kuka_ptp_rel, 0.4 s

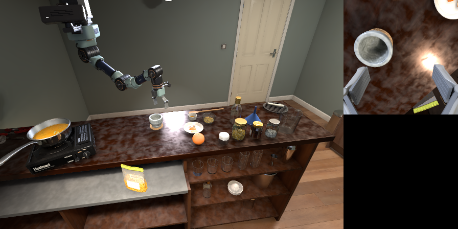R joints -52 54 64 1 -114 -77, 370 485 1238, 3 6 -100, 77 64 6, 96. Torso joints 577. Base. Camera 1388 464 1786, -85 7 -52, 12 99 -5

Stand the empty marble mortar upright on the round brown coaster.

PTP_REL {A1 0.04, A2 0.06, A3 1.00, A4 -0.08, A5 -0.07, A6 -0.02}
